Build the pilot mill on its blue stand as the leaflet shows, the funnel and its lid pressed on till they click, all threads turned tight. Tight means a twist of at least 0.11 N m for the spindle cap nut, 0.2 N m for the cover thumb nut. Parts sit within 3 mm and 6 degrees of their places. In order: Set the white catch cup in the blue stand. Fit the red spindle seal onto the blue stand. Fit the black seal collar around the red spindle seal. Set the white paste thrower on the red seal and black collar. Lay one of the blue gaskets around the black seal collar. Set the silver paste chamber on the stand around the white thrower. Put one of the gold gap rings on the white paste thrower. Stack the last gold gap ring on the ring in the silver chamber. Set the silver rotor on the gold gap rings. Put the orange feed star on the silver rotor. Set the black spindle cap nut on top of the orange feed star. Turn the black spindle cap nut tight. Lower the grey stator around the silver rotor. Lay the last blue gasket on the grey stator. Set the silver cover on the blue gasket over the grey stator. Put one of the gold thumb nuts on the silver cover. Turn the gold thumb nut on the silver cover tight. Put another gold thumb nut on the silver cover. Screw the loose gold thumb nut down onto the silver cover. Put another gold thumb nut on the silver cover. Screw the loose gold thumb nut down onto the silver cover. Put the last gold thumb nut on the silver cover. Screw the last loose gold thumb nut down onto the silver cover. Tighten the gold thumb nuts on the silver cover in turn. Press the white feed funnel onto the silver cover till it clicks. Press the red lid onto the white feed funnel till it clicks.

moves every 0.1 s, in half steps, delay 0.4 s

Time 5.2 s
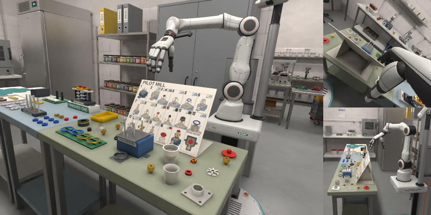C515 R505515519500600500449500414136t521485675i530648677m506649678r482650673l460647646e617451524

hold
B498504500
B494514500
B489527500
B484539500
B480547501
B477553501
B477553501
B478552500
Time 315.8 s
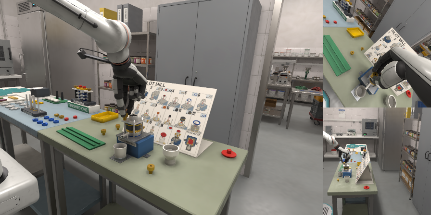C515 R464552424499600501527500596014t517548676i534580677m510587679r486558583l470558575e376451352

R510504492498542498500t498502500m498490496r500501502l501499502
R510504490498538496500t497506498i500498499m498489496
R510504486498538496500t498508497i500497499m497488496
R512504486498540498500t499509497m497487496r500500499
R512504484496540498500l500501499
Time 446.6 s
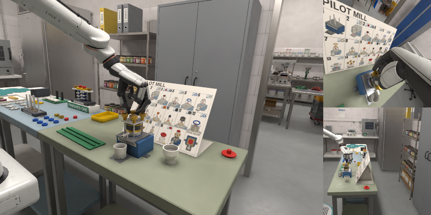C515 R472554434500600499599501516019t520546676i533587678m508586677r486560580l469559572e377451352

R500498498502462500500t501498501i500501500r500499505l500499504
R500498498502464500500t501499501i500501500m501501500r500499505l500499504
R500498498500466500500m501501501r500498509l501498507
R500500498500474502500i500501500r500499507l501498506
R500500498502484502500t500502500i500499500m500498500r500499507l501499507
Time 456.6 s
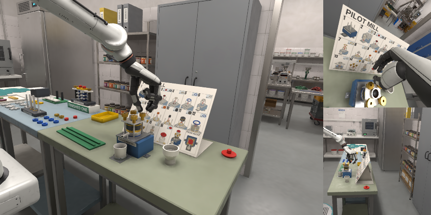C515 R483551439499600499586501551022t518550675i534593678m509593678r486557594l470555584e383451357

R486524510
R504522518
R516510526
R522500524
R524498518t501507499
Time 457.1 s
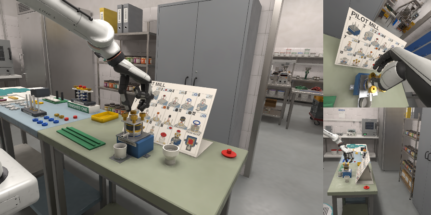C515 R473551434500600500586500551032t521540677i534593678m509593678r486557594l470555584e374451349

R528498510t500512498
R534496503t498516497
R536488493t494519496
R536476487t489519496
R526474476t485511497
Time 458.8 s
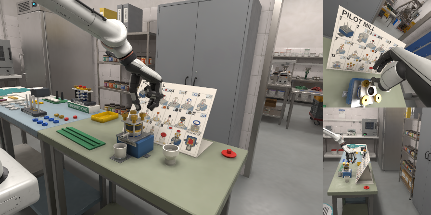C515 R483549436500600499586501551031t521540676i534593678m509593678r486557594l470555584e381451355

R480498496500486500500t500503500
R468498492500478500500t501513497i499495499m499494498r499501497l500501498
R458498489500474500500t500501500i499500500m500499500r499500500l500501500
R460498491502474500500t501510497i499494499m500494498r500500498l500500498
R466502493502476502500t499494502i501501501m500502501r500500501l500499501
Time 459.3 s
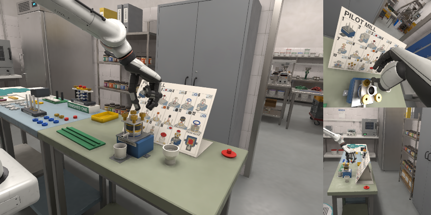C515 R482549436500600499584501554031t521540676i534593678m509593678r486557594l470555584e380451355

R478514496500484502500t500502500i500499500m500499500r500501500
R490522498t499493502i501502501m500503502r500500502
R496522498500498502500m500502501r500500501
R498516498t500499501i500499501m500499501
R500508498t500504500i500495500m500495500
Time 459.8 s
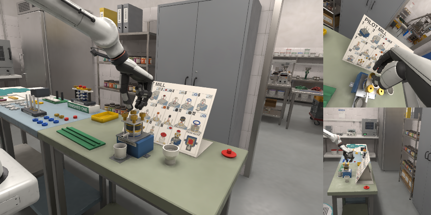C515 R473549434500600500571500570018t522549675i533589677m509588676r486557592l470555583e374451350

Ri500494500m500494500
Rt500504500i500494499m500494499
Rt500499500i500494500m500500499
R500500498500506500500t500506498i499496499m500495498
R498500498500514500500t502523492i498489496m499487495r500501497l501501497
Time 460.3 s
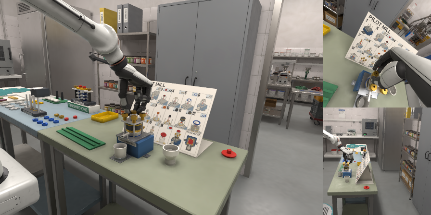C515 R471554434500600500569501572020t521546676i534588678m509588678r486557594l469555584e375451351

R498500498500522500500t504537486i497483493m499481492r500500496l501501496
R498498500500530500500t504535486i497483493r500500496
R498498500500536500500t505538484i496482493m499480491r500500496l501501496
R500500500500538500500t506540482i496481492m498478489r500500496
R500498498498538500500t507540482r500501496l501501497
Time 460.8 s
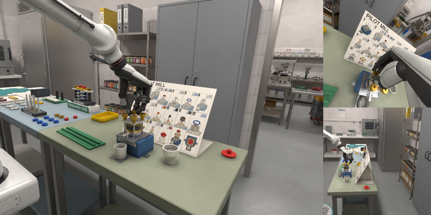C515 R471554434499600500574501567014t521548676i534583678m509585678r486558592l470556583e375451350

R500498498498542500500t508540482r500501496l500501497
R500498500500544500500r500501496l500501497
R502498500500540498500
R502498500498532500500t509534486i495483494m501481491r499501496l500501497
R502498498498518500500t509530488i495486494m501483492
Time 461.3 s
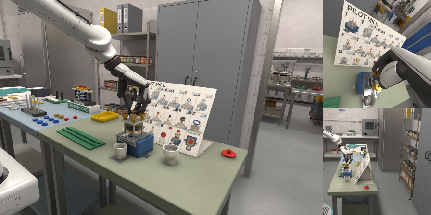C515 R471554434499600500593501538011t519551675i535582677m507585678r486558586l470557577e374451350

Rt510534486i495484494m500481491r499502498l500501498
Rt511539483i495482492m499478490r500502499
Ri495481492r500502499
Rt508526490i497487495m499486493
Rt502506498i499497499m500496498r500499500
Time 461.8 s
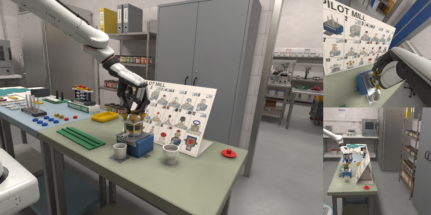C515 R471554434500600500599500511012t518550675i535582677m509585678r486559580l469559573e377451352

R500498498500498502500t500499500i500501500m500501500
R500500498500494500500t500499500i500502500m500501500
R500500498500488500500t500499500i500502500m500502500
R500500498500478502500t500498500i500502500m500502500
R500500498500468502500t500497500i499503500m500503500
R500498498502462500500m500503500
R500496498502460500500m500501500r500500501l500500501
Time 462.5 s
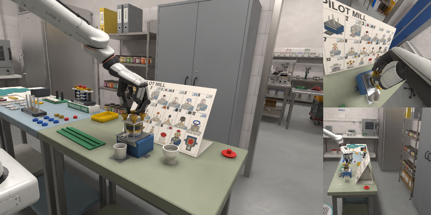C515 R471554434500600499599500513016t517548676i535584678m508587678r486560580l469559572e377451352

R500496498502460500500t502499500i500501500m500499500r500499503l500499504
R500498498502462500500t503499501i500501500r500498509l500498504
R500498498502464500500r500498507l501497508
R500498498502466500500t502500501l501500505
R500500498502472500500i499501500r500500503l500501504
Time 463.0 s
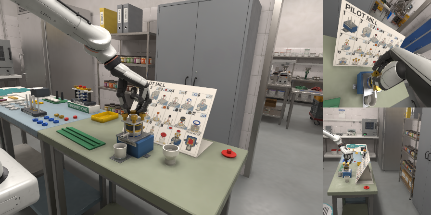C515 R471554434499600499591501542023t517544676i534587678m508591678r486559580l469559572e375451350

R500500498502482500500t501502500i499498500m501497500r500500506l501499505
R500498498500492500500t500505500i500496500m501495500l501498504
R500498500500496500500i500496500m500494500
Rt500501500i500496500m500499499
R500500498502502502500t500500499i500495500
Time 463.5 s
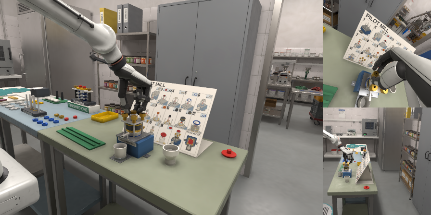C515 R471554434500600499572500570023t521544677i534589678m508589678r486557589l469557581e375451350

R498500498500508502500t500507498i499498499m500495498
R498500498500512500500t502523493i498492497m499487496r500500497l500500497
R498500498500520500500t503534488i497486494m499482493r500500496l501500496
R498500498500530500500t504533487i497485494m499482492r500500496l501501496
R500500500500536500500t504530489i497486495m499483492r500500496l501501496
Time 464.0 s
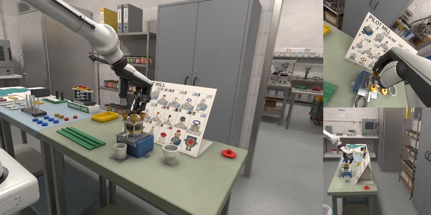C515 R472554434500600500569500572018t521546677i534584678m509587678r486557594l470555585e375451351

R500500500498538500500t505530489r500500496l501501496
R500500498498538500500t507530489i498488496r500500496
R500500498500542500500m499482492r499501496l500501497
R500500498500546500500t509532488i497487495m499480491r499501496l500501497
R500500498498542500500t510534487i496486495m498479491r500501496l500501497
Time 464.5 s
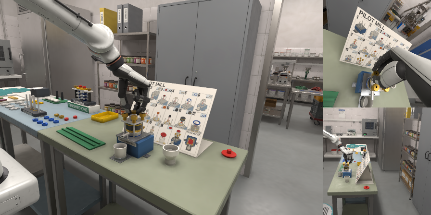C515 R471554434499600500583500555014t519549676i533582677m509586678r486557589l470556580e374451350

R500500498498534500500t511536485i496485494m498478490r500501497l500501497
R500498498500520500500t512540483i496483493m498476489r500502498
Rt513541481i496482492m500476488l500501499
Rm500476488r499502499
Rr499502499
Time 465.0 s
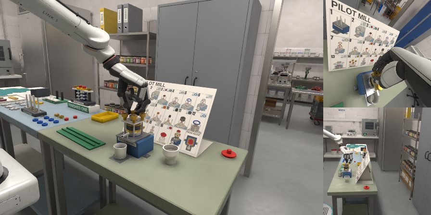C515 R471554434499600500598501520013t517550676i534582677m509586678r486558582l470558574e376451351

hold
Rt513539483i496482493m498477489
Rt506519494i498491497m499489495
R502498498500500500500t500499500i500501500m501500500r500499500
R502500498500498500500m501501500
R500500498500494500500t500499500i499502500m501502500
R500500498500486500500t501499500i499502500m500502500
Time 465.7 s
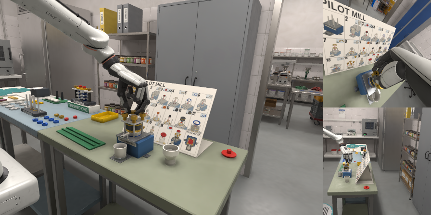C515 R471554434500600500599500512012t517550676i535582677m508586678r486561580l469559572e377451352

R500500498500474500500t501498500i500503500m500503500
R498500496500464500500t501498500i500503500m500503500
R498498496500458500500t500498499m500502500
R500496498502460500500m500500499r500500501l500499501
R500498498502462500500t501499500r500499502l501498503
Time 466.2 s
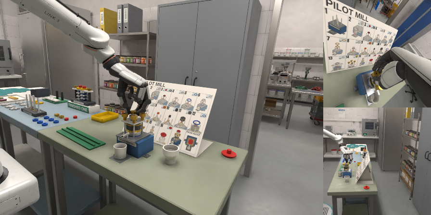C515 R471554434500600499598500520019t517546676i534585677m509589679r486560580l469559572e377451352

R500498498502464500500t502499501m500499500r500498506l501497504
R500498498502464500500t503500501m500499500r500499504l501498507
R502498498500468500500i499501500r500497505
R502500500500478502500r500498504l501500505
R500500500502486502500t501503501i500498501m500496500r500500508l501499505
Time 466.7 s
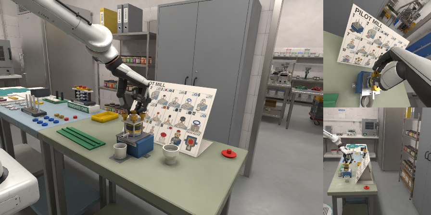C515 R471554434500600499584501555023t518544676i534588677m509590678r486559582l469558574e374451349

R500498498502492500500t500504500m500495500r500501506
Rt500505500i500496500m500495500
Rt500501500i500494500m500500499
R500500500500502500500i500494500
R498500500500508500500t501512496i499495498m500493497r500500499l500501499
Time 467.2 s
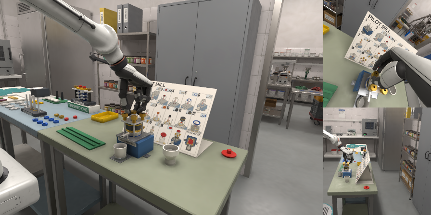C515 R472554434500600499569501572020t521546677i534588678m509588678r486556592l470555584e375451351

R498500498500516500500t503527490i497490495m499486495r500500496l501501497
R498500498500524500500t504536485i496485493m499483493l501501496
R498498500500532500500t504531489i497486495m499484494r500500496l501501496
R500498500500536500500r500500496l501501496
R500498500500538500500t507532488i497486495m499482493r500500496
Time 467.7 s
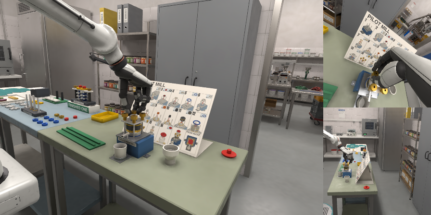C515 R472554434500600500572500570015t521548677i534583678m509586677r486557593l470556584e375451351

R500498498500540500500t509534486i497485494m499481491r500501496l500501497
R502498498500544500500t510536485i497484494m499479490r500501496l500500497
R502498498498544500500t512540483i496482493m498476489r499501496l500501497
R502498498498540500500t514541482m498476488r499501496l500501497
R502498496498530500500l500501497
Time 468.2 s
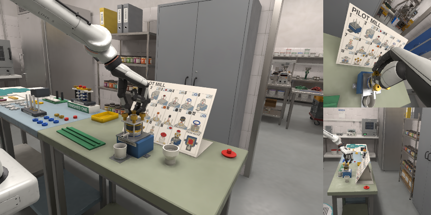C515 R471554434500600500590500544013t516550676i534582677m509587678r486557586l470557578e374451349

R502498496500516500500t516542481r500502498l500501498
hold
hold
Rt513534487i496487495m499480491r499502499
R502498494500500502500t505513496i498495498m500492497r500501500
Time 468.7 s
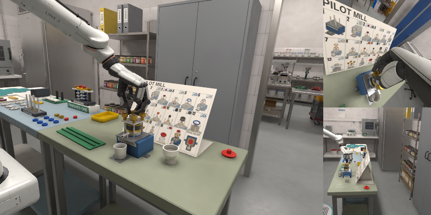C515 R471554435500600500599500512011t515550676i534580677m508587678r486558581l469559573e377451352

R502498494500496502500t500499500i500501500m500501500r500499500
R502500494500492500500
R500500494500482500500t500499500i500501500m500502500
R498500496500470500500t500499500i500502500m500502500
R500500496500462502500t499498500i500503500m500504500
R500498496500458502500t499497499i500503499m500502500
